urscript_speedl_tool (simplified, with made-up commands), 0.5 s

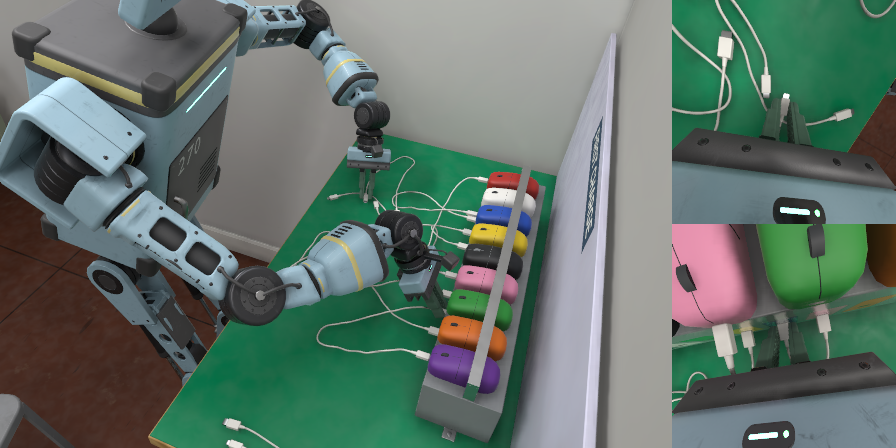R 237 865 702, 48 85 -21, -38 -1 -92, 14. L 105 901 1114, -3 92 -40, -100 1 9, 11. Base. Camera 917, 2 67 74, 100 -3 0

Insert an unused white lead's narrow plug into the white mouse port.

right: speedl(in_tool([-0.009, 0.000, -0.008, 0.00, 0.00, 0.00]), a=5)
right: rq_move(185)
left: speedl(in_tool([0.010, -0.004, -0.020, 0.01, 0.00, -0.02]), a=5)
left: rq_move(254)
set_base([0.001, 0.000, 0.000])
